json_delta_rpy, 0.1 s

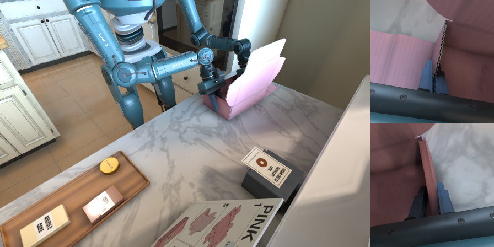R 476 29 31, 50 -6 -86, -14 -99 -1, 20. L 524 254 23, 55 -8 -83, -15 -99 0, 2. Base. Camera 777 -515 511, -48 54 -69, 74 67 1

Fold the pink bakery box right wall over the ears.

{"right": {"position": {"x": 0.3, "y": -1.5, "z": 1.0}, "grip": 0.01}, "left": {"grip": 0.00}}
